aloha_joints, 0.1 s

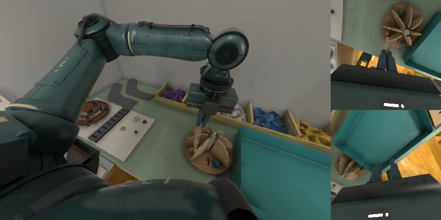R joints 145 74 -125 114 -69 101 -112, 360 -357 1101, -1 0 -100, -51 -86 0, 24. L joints 109 23 -91 111 109 -91 99, 358 34 1060, 0 1 -100, 19 -98 -1, 4. Torso joints 392. Base. Head 26 43. Camera 104 36 1325, 66 32 -68, 44 -90 0
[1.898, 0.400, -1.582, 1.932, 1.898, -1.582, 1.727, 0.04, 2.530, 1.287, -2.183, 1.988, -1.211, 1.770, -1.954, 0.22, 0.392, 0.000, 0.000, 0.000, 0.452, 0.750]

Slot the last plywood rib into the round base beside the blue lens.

[1.896, 0.239, -1.586, 1.764, 1.893, -1.571, 1.760, 0.00, 2.532, 1.285, -2.182, 1.986, -1.208, 1.771, -1.954, 0.22, 0.391, 0.000, 0.000, 0.000, 0.450, 0.747]
